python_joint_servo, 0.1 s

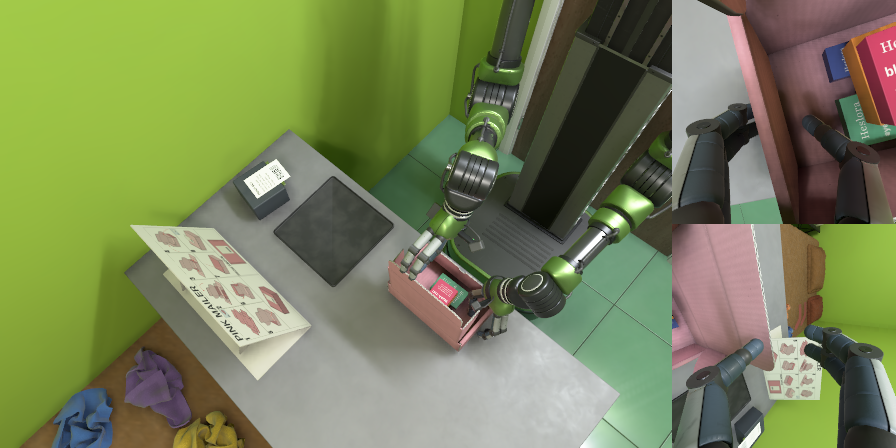R joints -24 19 105 -7 -110 22, 647 -34 316, 83 -2 -56, 56 -1 83, 45, tips 0 -32 146, 12 30 147, -12 30 147. L joints -5 8 76 39 -76 56, 568 110 24, 42 -4 -91, -36 -92 -13, 40, tips 0 29 145, 12 -28 146, -12 -28 146. Torso joints 758. Base. Camera 948 182 1304, -24 -37 -90, -68 72 -12
right.servo_j([-0.423, 0.336, 1.831, -0.129, -1.914, 0.391])
right.gripper.move(0.045)
right.move_thumb(0.000, -0.032, 0.146)
right.move_index(0.012, 0.030, 0.147)
right.move_middle(-0.012, 0.030, 0.147)
left.servo_j([-0.090, 0.131, 1.322, 0.678, -1.333, 0.982])
left.gripper.move(0.040)
left.move_thumb(0.000, 0.029, 0.145)
left.move_index(0.012, -0.028, 0.146)
left.move_middle(-0.012, -0.028, 0.146)
torso.move(0.758)
base.move(0.000, 0.000, 0.000)

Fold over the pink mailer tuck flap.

right.servo_j([-0.419, 0.345, 1.818, -0.125, -1.910, 0.388])
right.gripper.move(0.044)
right.move_middle(-0.012, 0.029, 0.147)
left.servo_j([-0.104, 0.137, 1.282, 0.656, -1.296, 0.981])
left.gripper.move(0.055)
left.move_thumb(0.000, 0.043, 0.148)
torso.move(0.757)
